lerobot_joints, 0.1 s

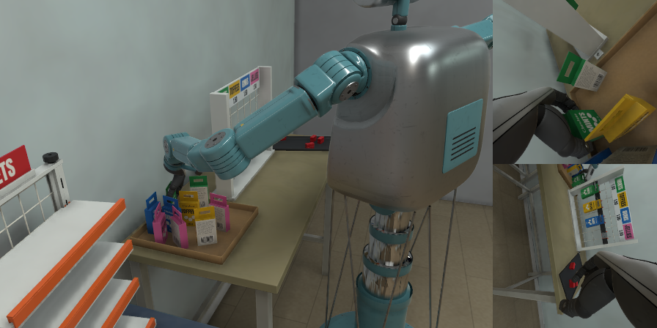R joints 39 101 -81 120 -37 -6 71, 358 -438 152, 44 -28 -85, 59 80 4, 24, tips 15 20 124, 15 74 126, 6 43 74. L joints 34 55 -39 78 59 -49 -39, 516 448 76, 9 40 -91, -73 65 21, 56, tips 15 -12 124, 24 -83 125, 7 -83 125. Torso joints 375. Base. Camera -557 990 703, 71 -57 -40, -64 -77 -4
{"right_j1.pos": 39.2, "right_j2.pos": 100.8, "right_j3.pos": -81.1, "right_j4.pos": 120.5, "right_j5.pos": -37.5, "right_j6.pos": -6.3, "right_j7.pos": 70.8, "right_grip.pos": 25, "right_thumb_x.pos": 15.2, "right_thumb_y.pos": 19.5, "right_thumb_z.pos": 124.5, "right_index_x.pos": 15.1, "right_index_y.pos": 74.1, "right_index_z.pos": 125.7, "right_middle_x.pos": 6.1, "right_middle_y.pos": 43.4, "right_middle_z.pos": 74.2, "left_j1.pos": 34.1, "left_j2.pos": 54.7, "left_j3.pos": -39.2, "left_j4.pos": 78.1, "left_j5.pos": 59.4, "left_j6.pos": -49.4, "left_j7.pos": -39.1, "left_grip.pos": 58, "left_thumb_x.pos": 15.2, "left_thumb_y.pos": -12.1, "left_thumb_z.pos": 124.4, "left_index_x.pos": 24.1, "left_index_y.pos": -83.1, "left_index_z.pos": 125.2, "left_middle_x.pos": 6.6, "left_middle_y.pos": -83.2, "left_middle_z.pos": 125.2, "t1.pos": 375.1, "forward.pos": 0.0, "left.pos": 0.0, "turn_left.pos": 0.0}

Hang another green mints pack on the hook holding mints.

{"right_j1.pos": 39.4, "right_j2.pos": 100.8, "right_j3.pos": -81.3, "right_j4.pos": 120.5, "right_j5.pos": -37.6, "right_j6.pos": -6.3, "right_j7.pos": 70.9, "right_grip.pos": 25, "right_thumb_x.pos": 15.7, "right_thumb_y.pos": 19.1, "right_thumb_z.pos": 124.4, "right_index_x.pos": 15.1, "right_index_y.pos": 74.2, "right_index_z.pos": 125.6, "right_middle_x.pos": 6.0, "right_middle_y.pos": 43.3, "right_middle_z.pos": 74.2, "left_j1.pos": 34.4, "left_j2.pos": 55.7, "left_j3.pos": -38.8, "left_j4.pos": 79.8, "left_j5.pos": 59.5, "left_j6.pos": -50.7, "left_j7.pos": -38.2, "left_grip.pos": 43, "left_thumb_x.pos": 15.4, "left_thumb_y.pos": -16.8, "left_thumb_z.pos": 124.2, "left_index_x.pos": 24.0, "left_index_y.pos": -80.6, "left_index_z.pos": 125.0, "left_middle_x.pos": 6.5, "left_middle_y.pos": -80.4, "left_middle_z.pos": 124.6, "t1.pos": 375.1, "forward.pos": 0.1, "left.pos": -0.1, "turn_left.pos": 0.0}
